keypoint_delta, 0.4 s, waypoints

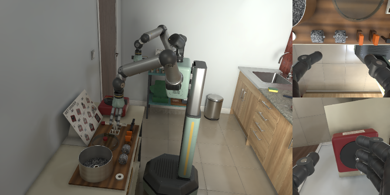R -46 616 1862, 0 100 0, -16 0 -99, 57, tips 0 -44 145, 23 31 147, 0 31 147, -23 31 147. L -141 724 1217, 0 100 0, 17 0 99, 66, tips 0 46 145, 23 -102 129, 0 -38 147, -23 -102 129. Base. Camera 1016, 2 43 90, 100 -5 0

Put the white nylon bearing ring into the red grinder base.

R500500501496499475504499523t500517500i500492500m500492500r500492500 L501498501499500489502500512t500495500i500500501m500503500r500500501
